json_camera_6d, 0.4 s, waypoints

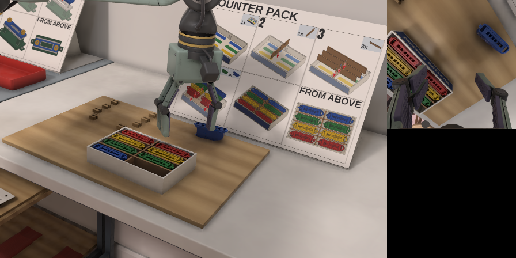R -11 -9 800, -10 90 42, 94 -6 35, 82. Camera 1236, 10 -90 -43
{"arm": {"position": [-0.011, -0.009, 0.800], "rotation": [-0.336, -0.433, 0.836, 0.936, -0.057, 0.346], "gripper": 0.082}}

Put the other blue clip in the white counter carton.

{"arm": {"position": [0.027, -0.033, 0.857], "rotation": [-0.845, -0.305, 0.440, 0.526, -0.321, 0.788], "gripper": 0.082}}
